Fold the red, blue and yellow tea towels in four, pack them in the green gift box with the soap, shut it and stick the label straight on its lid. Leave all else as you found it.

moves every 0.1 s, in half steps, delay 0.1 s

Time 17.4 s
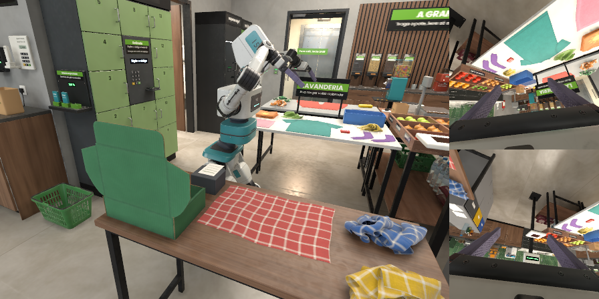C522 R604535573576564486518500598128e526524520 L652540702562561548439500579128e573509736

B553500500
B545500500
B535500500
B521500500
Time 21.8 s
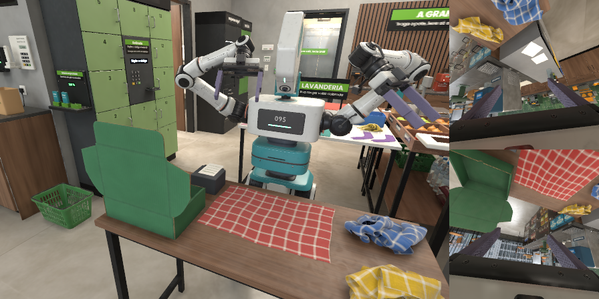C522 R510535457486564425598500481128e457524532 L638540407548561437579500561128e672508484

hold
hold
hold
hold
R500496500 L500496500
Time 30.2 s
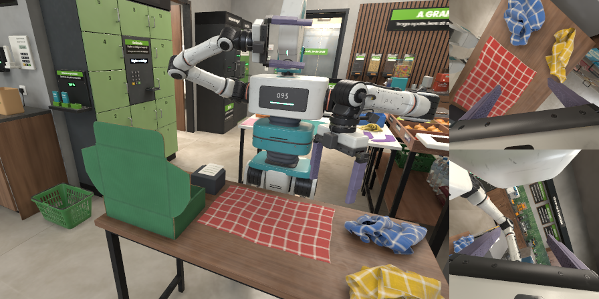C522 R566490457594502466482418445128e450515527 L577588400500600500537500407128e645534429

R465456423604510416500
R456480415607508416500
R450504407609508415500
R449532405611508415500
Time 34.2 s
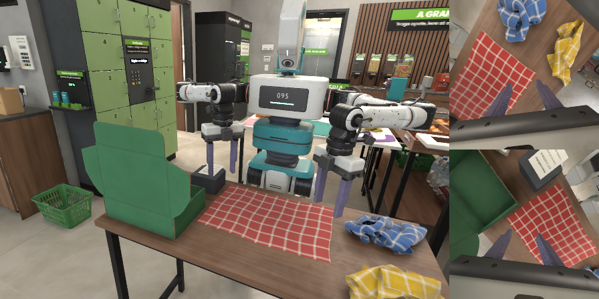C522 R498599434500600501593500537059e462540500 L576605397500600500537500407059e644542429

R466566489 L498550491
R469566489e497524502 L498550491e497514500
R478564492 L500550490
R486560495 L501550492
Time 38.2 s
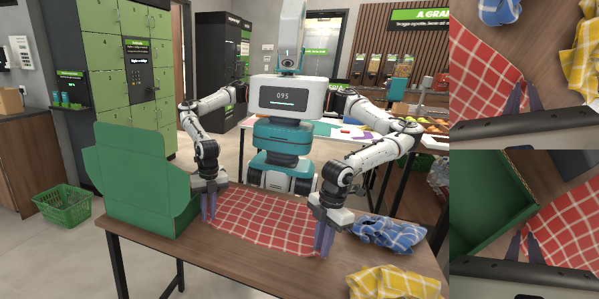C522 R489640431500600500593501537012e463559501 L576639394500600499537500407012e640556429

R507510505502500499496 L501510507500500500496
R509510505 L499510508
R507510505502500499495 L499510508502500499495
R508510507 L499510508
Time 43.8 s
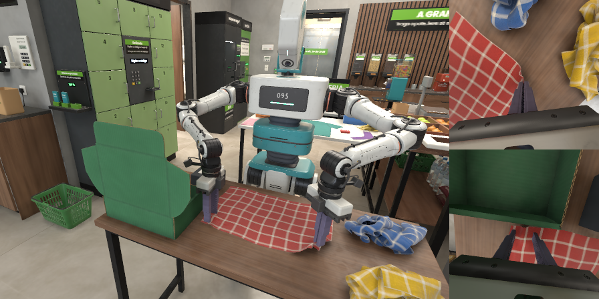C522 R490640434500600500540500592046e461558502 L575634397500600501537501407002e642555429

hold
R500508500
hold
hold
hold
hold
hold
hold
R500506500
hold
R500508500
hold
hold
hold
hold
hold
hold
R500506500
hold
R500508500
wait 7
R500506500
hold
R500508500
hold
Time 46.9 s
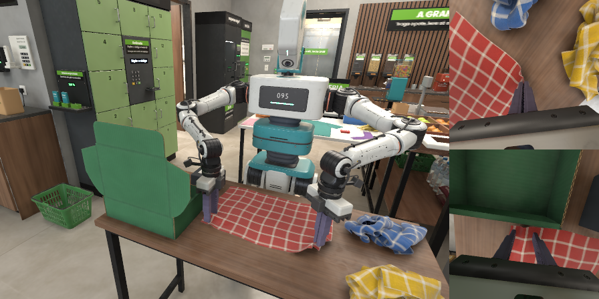C522 R490639434500600500540500592046e462558502 L575634397500600501537501407002e642555429

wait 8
R500506500
hold
R500508500
hold
hold
R500508500500500500493
hold
hold
R500506500500500497504
hold
R500508503500500500500
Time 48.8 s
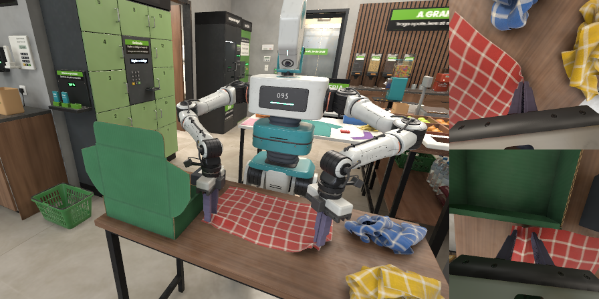C522 R490639434500600500540500592039e461558502 L575634397500600501537501407002e642555429

R500508503500500500493
hold
hold
R500510503500500500504
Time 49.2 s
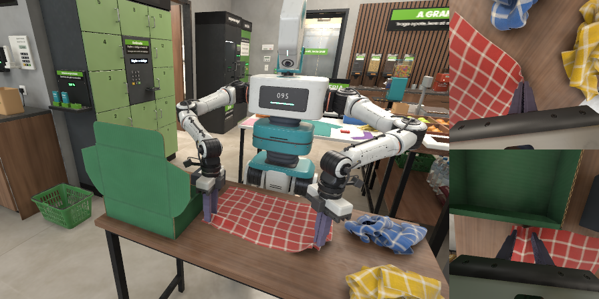C522 R490639434500600500540500592039e461558503 L575634397500600501537501407002e642555429

hold
hold
R498510501502500499493
hold
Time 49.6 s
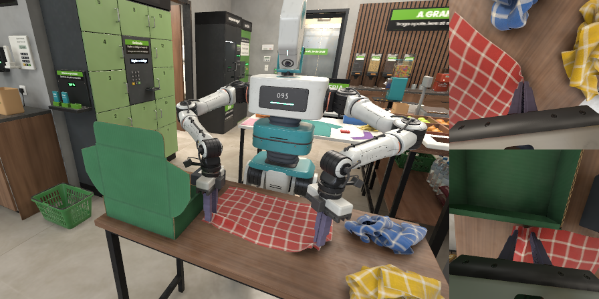C522 R490639434500600499540501592033e461558503 L575634397500600501537501407002e642555429

hold
hold
hold
hold
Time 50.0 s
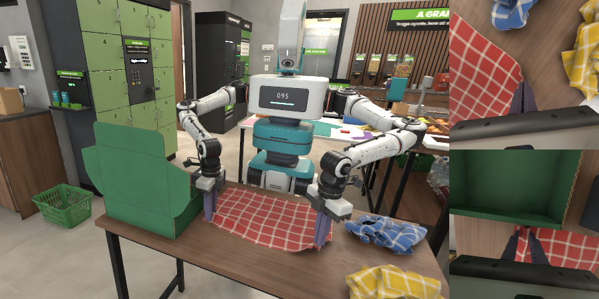C522 R490640434500600500540500592026e461558502 L575634397500600501537501407002e642555429

R500508503501500502493
R500510503
hold
hold
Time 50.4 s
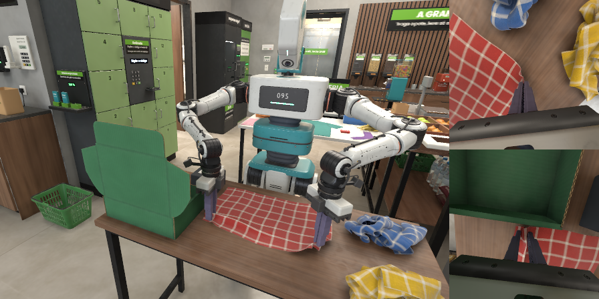C522 R490640434500600500540500592019e462558502 L575634397500600501537501407002e642555429

R500510503502500499494
hold
R500510503500500500497
hold
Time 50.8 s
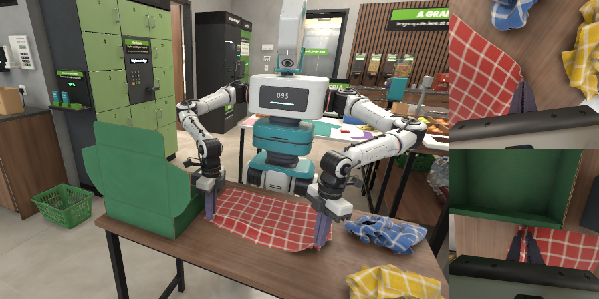C522 R490640434500600500539500592014e462558502 L575634397500600501537501407002e642555429

R500510503502500499497
hold
R500510503500500500497
hold
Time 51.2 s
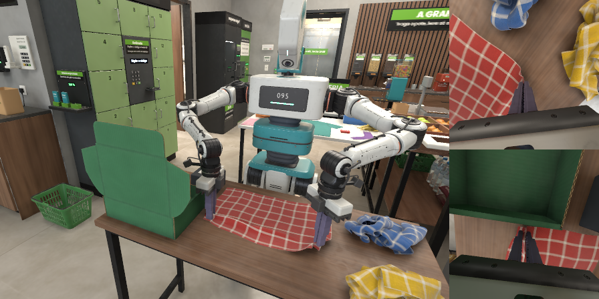C522 R490640434500600500539500592004e461558502 L575634397500600501537501407002e642555429

hold
hold
hold
hold
hold
hold
hold
hold
hold
hold
hold
hold
R500512503
hold
R500510503
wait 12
R500512503
hold
hold
R500510503
hold
hold
hold
hold
hold
hold
hold
hold
R500512503
hold
hold
R500510503
hold
hold
hold
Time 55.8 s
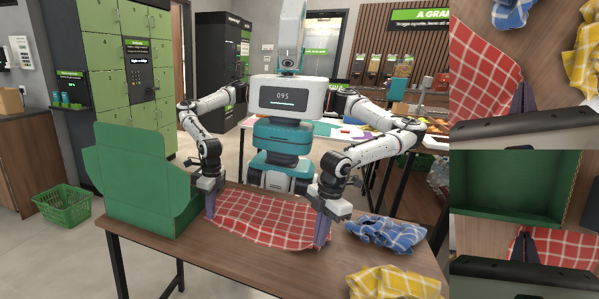C522 R490640434500600499539501592004e461558503 L575634397500600501537501407002e642555429

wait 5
R500512503
hold
hold
R500510503
hold
hold
R503498508498502501500 L503484508498510504500
R505486513492502503500 L508468517496518508500
R506476518488502504495 L510462523496520511500
R509472521488500504500 L513464526497520512500
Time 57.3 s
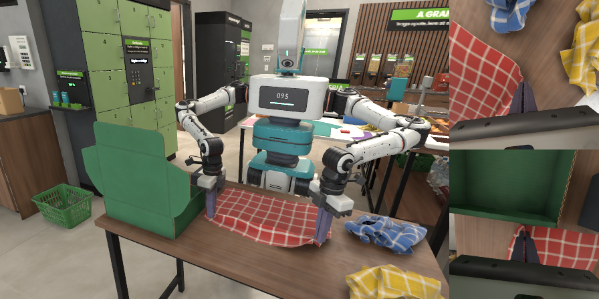C522 R491638436498600496540505591003e458557506 L576630399496600499528500404002e649553430

R510474523488500504500 L515468529497520510500
R511476524489500506500 L516470533497520510500
R511476527489500506500 L517474538496520511500
R512478531488500504500 L521478540496520511500
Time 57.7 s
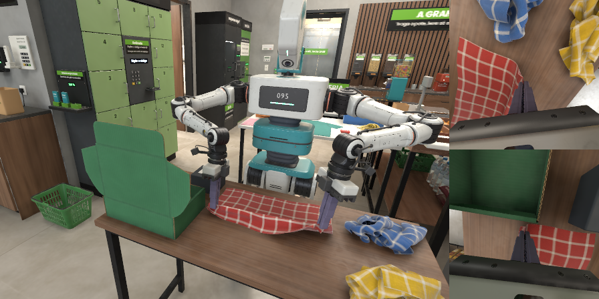C522 R493632441494599486540515591003e453555512 L580623406487599497513499401002e661551435

R515482532488500504500 L523482543495520509500
R515486532489500506500 L522486544495520509500e552490531
R514488535489500506500 L523490546495520509500e551486533
R513492536489500506500 L523494546495518509500
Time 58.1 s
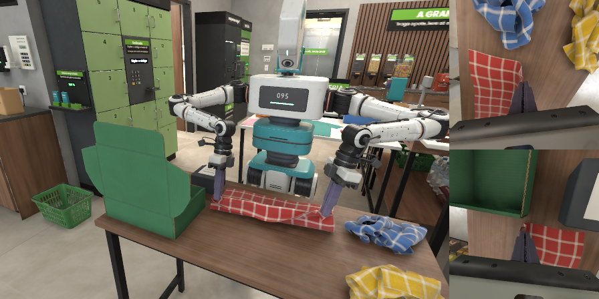C522 R497628449490597477539525589003e450554517 L584619416478597495498494400002e673548442

R514496537489500506500 L523500546495518509500
R514500535489500506500 L525506544493520511500
R514502535489500506500 L525512544492518509500
R513506536489500506500e496504511 L525516544492518509500
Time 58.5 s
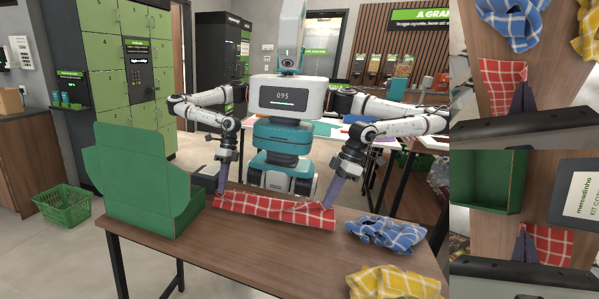C522 R500627456486594468537535586003e448555521 L589619426469595493485488402002e683548451

R512510534489502506500 L522520544492518509500
R513512530489502506500 L521524540491516507500
R511514527488500507500 L520528535491516507500
R510516525488500507500 L519530534491518507500
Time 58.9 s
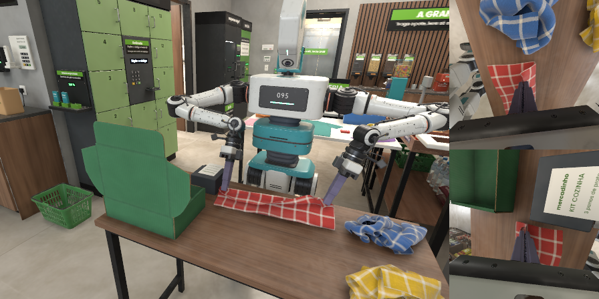C522 R503628463483591461537542583003e448557522 L593623435463592491475481405002e690547459

R508520524488500504500 L518532529489516509500
R509522521488500504500 L517536525489516509500
R506522518488500507500 L514538522489516509500
R504522515489500506500 L514538517489514506500
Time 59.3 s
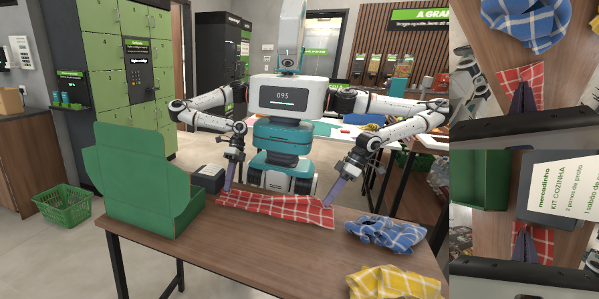C522 R505633469479585452534553578003e449564524 L597631442454588489463470412002e696545470

R502514509 L509524508492508503500
R500506503498500501500
L503504498
hold
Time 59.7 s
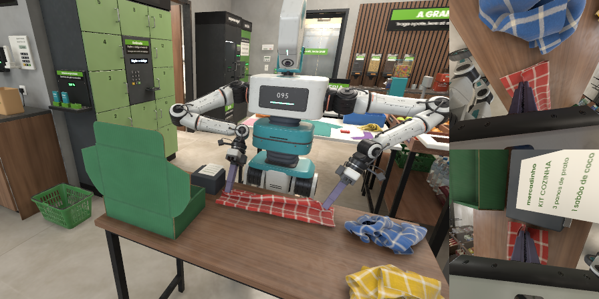C522 R506636470478583448533556576003e450566524 L598634444451586488460465415002e697544471

hold
hold
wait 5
R498498501500502503510 L503500498500500500511
R498496501500502503523 L504498499499498498523
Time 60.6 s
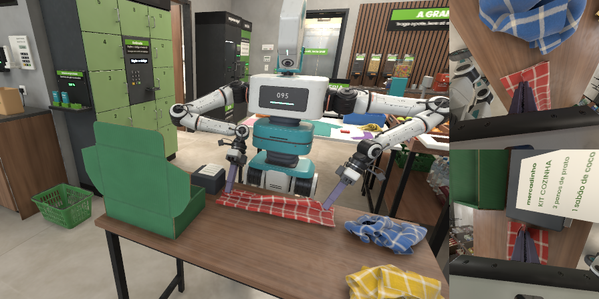C522 R506636470478582448533557576003e450566524 L598635444450586488460465415002e697544471

R500496503 L504498499500498497500
R500496503498500501525 L503498500500498497525
R501498502500500500500 L503498500502500499500
R502498503 L502498503502500499527
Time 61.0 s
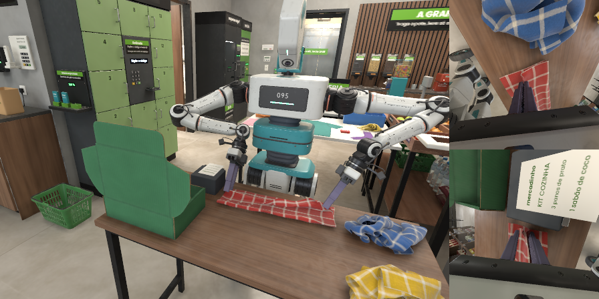C522 R506635471476582448533557575028e450567523 L599634445451587488460466415002e697544471

R502496503502500499500 L502498503502500499500
R505496506503500498500 L504496505502502499500
R508494517512500496500 L510492510506504495500
R514490527521500491503 L517486515510506490500
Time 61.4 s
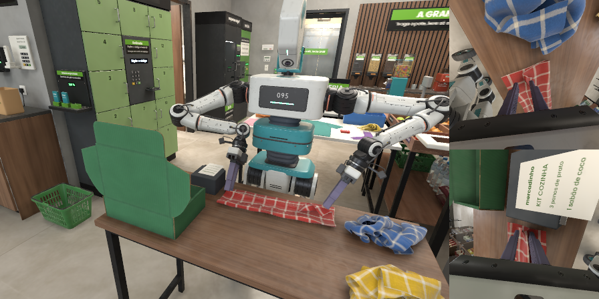C522 R507634472478584450534555577028e450566523 L600633446453587490459468415029e697544472

R516486530524500489500 L520482515510506487500
R517484532524500489500 L521480517510506487500
R516484533525500490500e495474491 L522480518513506487500
R517482532525500490503 L520480515512506486504
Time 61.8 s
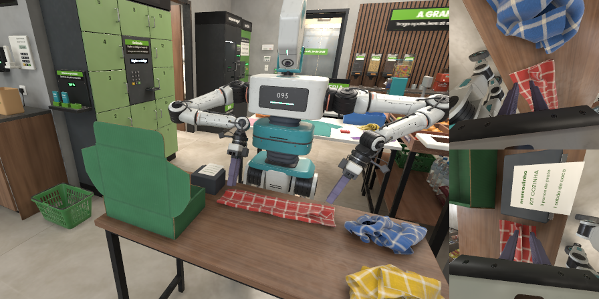C522 R510631479485593466537537585031e449563523 L604629449461592499452479415029e698543473

R516474523524504489500 L507476509509498485500
R512464516523506487503 L494468505508490484507
R511458514521508488500 L488466501506488482500
R513458513523508490503 L488464501505488481503
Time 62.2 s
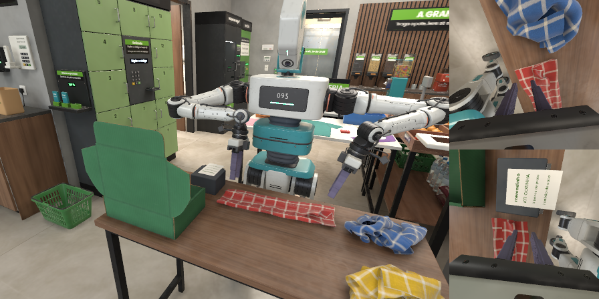C522 R514624484492598484543518589037e448557521 L605623451472596505453490412036e696544469

R513458513523508490500 L488464501505488481500
R512456509520508490504 L487462500506486482504
R508450494512514493500 L479454493503480485500e453494440
R504444476506520498503 L470446485500474487503e448488439
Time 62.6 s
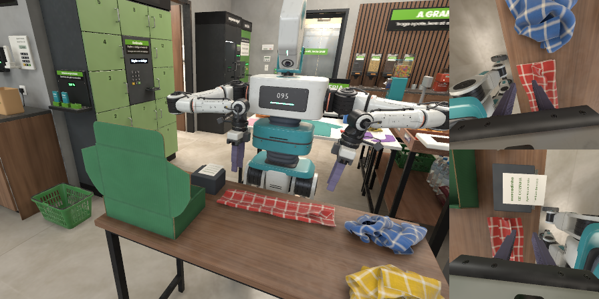C522 R516612485500600500551501586044e449551518 L601613451486599506465500406043e686546454

R503440468500522500500 L467442480500472490500
R501440466500522500503 L466442483500470490503
R501442466500522500500 L466442483500470490500
R503446468500522500500 L469446483500472490500
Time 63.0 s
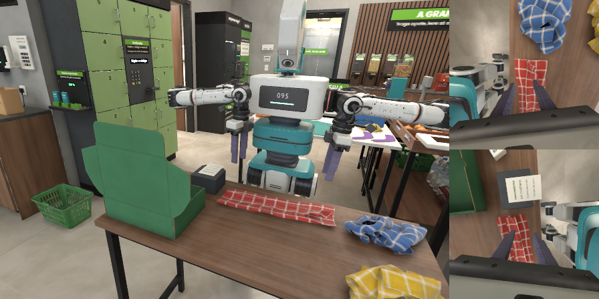C522 R517599478500600500565500576050e452544513 L594599447493600503486502401049e673543442

R501466482 L481466489499482493500
R501490494500504500500
R500500500
hold
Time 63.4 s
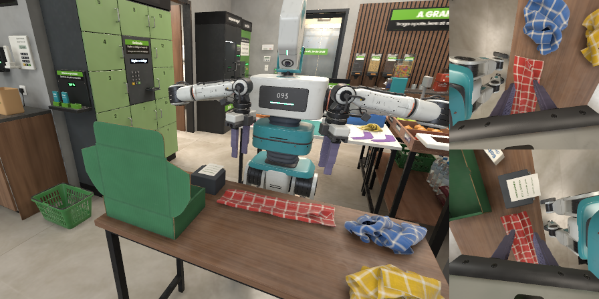C522 R517595475500600500569500572050e453541511 L591595446496600502495502400049e668541438

hold
hold
R488530479498488501497 L486530483500508500497
R477560457500478500500 L474560467499518498494
R473572450500476500500e500532503 L468572459498520497500
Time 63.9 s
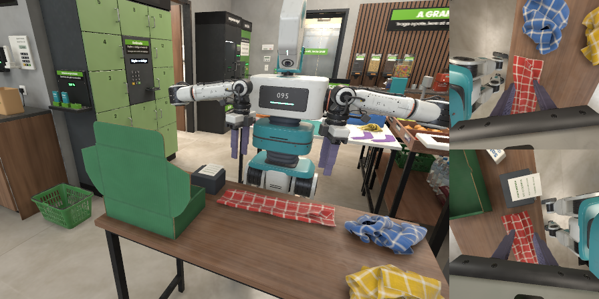C522 R515599473499600500565500576050e453545511 L590600443496600502490502401049e665544437

R475572451497476500500e500526503 L468570459496520498491
R476570453497474500493 L470568462497520500500
R475570451498474501492 L472568461499520498496
R475568449497474500500 L470568458496520498500
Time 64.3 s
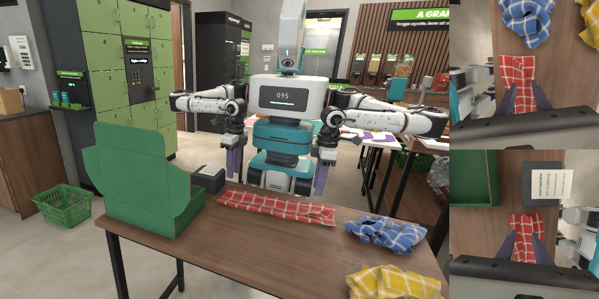C522 R510615462500600501549500587038e454552510 L583615434499600502475501403036e658550433

R477566454497476500500 L472566464496518498500
R485554474498486501500 L483552478497510500500e481516495
R495540491 L494540492498504501500e494510499
R502532499 L500534500e498510501
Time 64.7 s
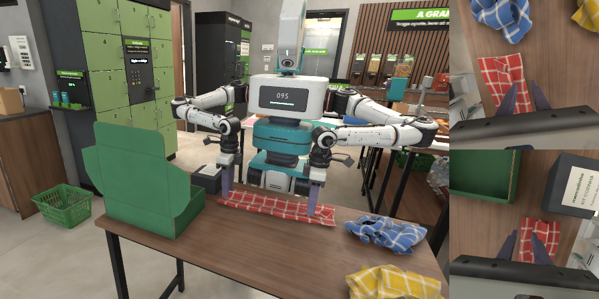C522 R505627454500600500537500593039e455556509 L578627428500600501465501406036e653554432

R500532500 L501532502
R500534500 L500532500
R500532500 L500532500
R500518500 L498520501
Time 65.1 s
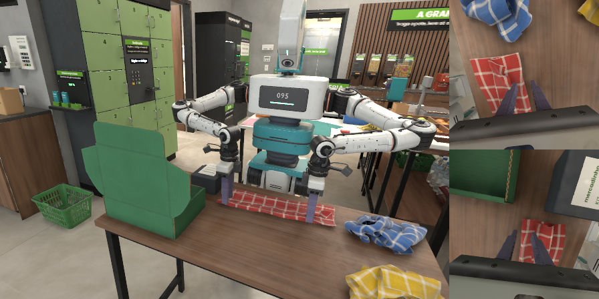C522 R505635454499600500537500593039e456560510 L578635428500600500464500407036e652557432

hold
hold
hold
hold
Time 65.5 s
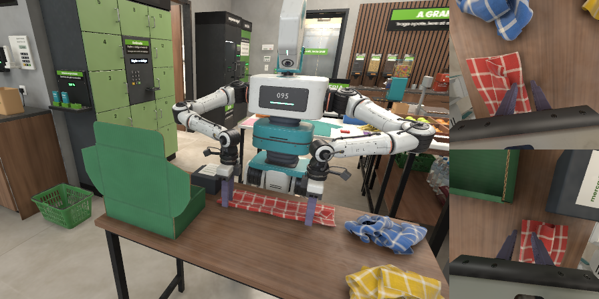C522 R505637454499600500537501593039e456561510 L578637428500600500464500407036e652558432

R500502500 L500502500
R500504500
R500506500 L500502500
R500506500 L500502500
R500506500 L500504500
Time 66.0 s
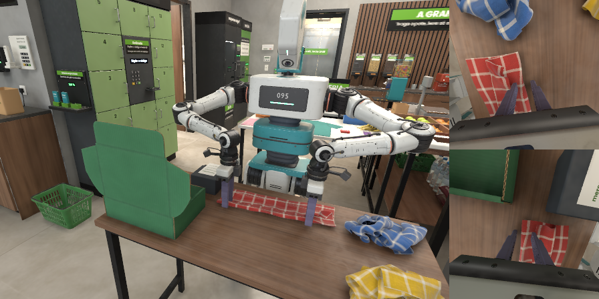C522 R505638454499600500537501593039e456561510 L578638428500600500464500407036e652558432

R500506500
R500506500 L500502500
R500506500500500500495 L500502500500500500495
R500506500 L500504500
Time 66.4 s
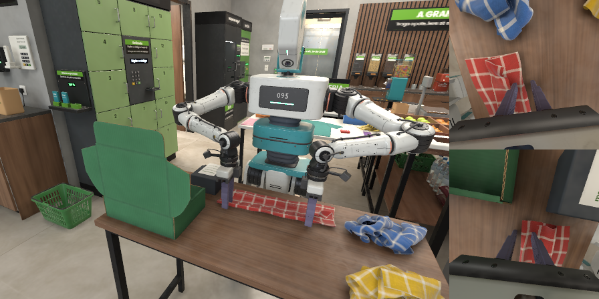C522 R505639454499600500537501593039e456562510 L578638428500600500464500407036e652558432

R500508500
R500506500
R499506498499500498494 L500502497500500500495
R500506500 L500504500
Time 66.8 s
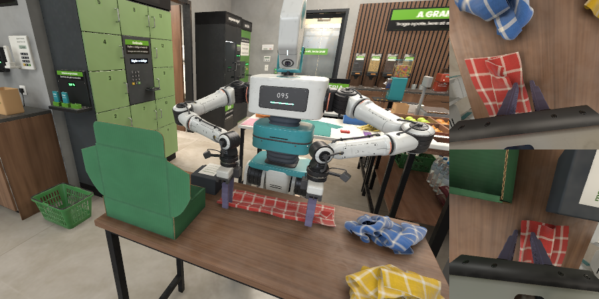C522 R506639454500600500536500593028e456562510 L578639428500600500464500407026e652559432

R500506503498500501494 L502504503500500500495
R501506504 L501502504
R501506504500500500495 L501502504500500500494
R502506506 L501504504
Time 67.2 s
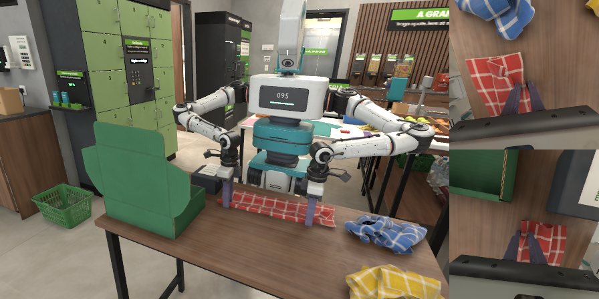C522 R506639454500600500536500593017e456562510 L578639429500600500464500407015e652559433

R502506506500500500494 L501504504500500500495
R501508507 L502504506
R501508507500500500495 L504504505502500499497
R502508509 L504504505
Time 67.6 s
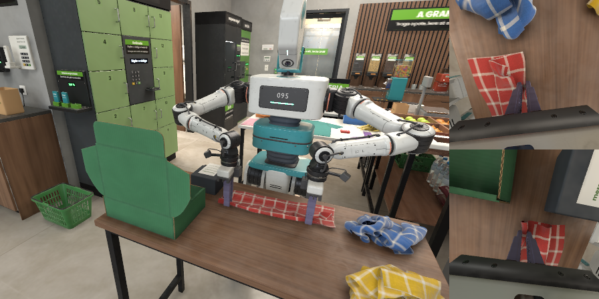C522 R506639455500600500536501593011e456562510 L579639430500600500464500407007e653559433

R501508507500500500495 L502504506500500500495
R502508509500500500495 L503504508
R502508509500500500495
R502508509 L504504505
